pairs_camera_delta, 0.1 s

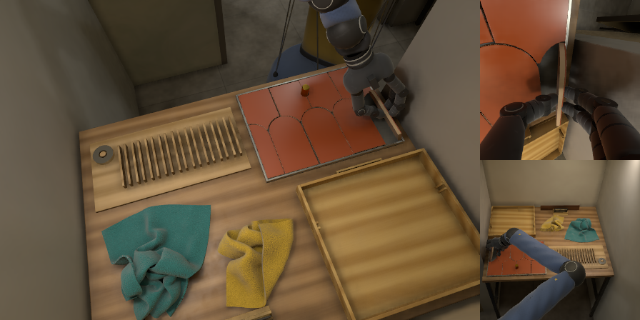R 377 -131 782, 59 53 60, 80 -46 -39, 3, tips 0 -13 176, 15 12 178, -15 13 177. Base. Camera 711, -3 -43 -90

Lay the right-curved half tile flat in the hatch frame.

position x=+0 y=+2 z=+5 rotation rx=-0.1 ry=+0.0 rz=+0.0 grip=-3 thumb thumb_x=+0 thumb_y=+18 thumb_z=-9 index index_x=+0 index_y=-14 index_z=-6 middle middle_x=+0 middle_y=-13 middle_z=-6 | base forward=+0 left=+0 turn_left=+0.0
